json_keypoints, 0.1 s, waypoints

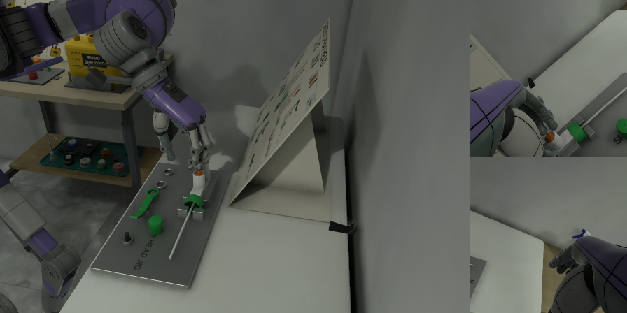R 520 -184 326, 0 0 -100, 100 0 0, 96, tips 15 -12 123, 21 106 124, 4 106 125, -13 107 122. L 576 125 106, 1 0 -100, -99 -15 -1, 28, tips 15 -26 124, 24 -68 126, 7 -70 125, -10 -40 61. Camera 950 -343 508, -41 72 -56, 86 51 3
{"right": {"points": [519.6, -184.5, 446.4, 461.7, -184.5, 326.4, 577.7, -184.4, 326.5], "thumb": [14.9, -12.0, 123.1], "index": [21.1, 105.6, 124.2], "middle": [3.9, 106.3, 125.3], "ring": [-12.6, 106.7, 121.6]}, "left": {"points": [575.7, 124.7, 225.7, 552.7, 120.8, 105.6, 600.1, 128.2, 105.8], "thumb": [14.7, -25.9, 124.3], "index": [23.9, -68.0, 125.6], "middle": [6.5, -70.0, 125.1], "ring": [-9.9, -40.5, 61.1]}}

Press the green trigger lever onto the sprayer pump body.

{"right": {"points": [519.7, -184.6, 446.4, 461.8, -184.5, 326.3, 577.8, -184.4, 326.5]}, "left": {"points": [544.1, 103.0, 205.6, 518.4, 95.4, 85.6, 570.1, 109.9, 85.7], "thumb": [14.7, -22.2, 123.8], "index": [23.5, -71.0, 125.2], "middle": [6.5, -71.9, 124.8], "ring": [-10.0, -40.0, 64.5]}}
